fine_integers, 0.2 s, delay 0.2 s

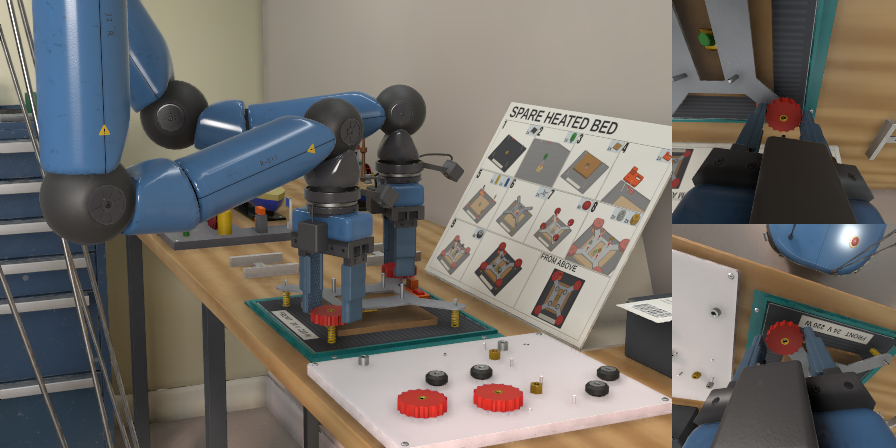R 366 -141 42, 0 0 -100, -44 90 0, 56. L 543 34 41, 1 0 -100, 17 98 0, 50. Base. Camera -97 -1289 405, 37 91 -20, 93 -38 0
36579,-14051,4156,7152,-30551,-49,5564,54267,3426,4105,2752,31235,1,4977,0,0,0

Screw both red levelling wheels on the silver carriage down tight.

36612,-14084,4119,6924,-30624,-15,6099,54360,3481,4074,2885,31280,84,6077,-4,-1,2
